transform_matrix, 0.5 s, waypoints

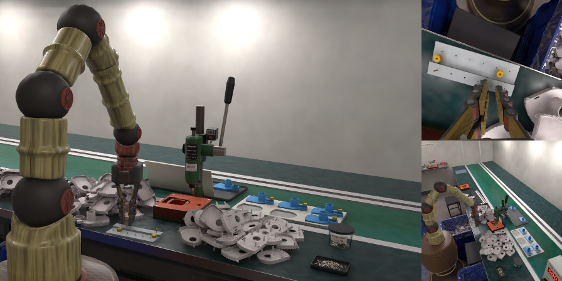R 487 100 41, -2 0 -100, -38 93 0, 13. Base. Camera -725 -763 596, 89 42 -20, 43 -90 3
matrix: -0.926 -0.377 -0.019 0.487 -0.377 0.926 -0.005 0.100 0.019 0.003 -1.000 0.041; gripper: 0.013
base: 0.000 0.000 0.000

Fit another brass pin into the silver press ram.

matrix: -0.930 -0.368 -0.014 0.487 -0.368 0.930 -0.009 0.100 0.016 -0.003 -1.000 0.039; gripper: 0.000
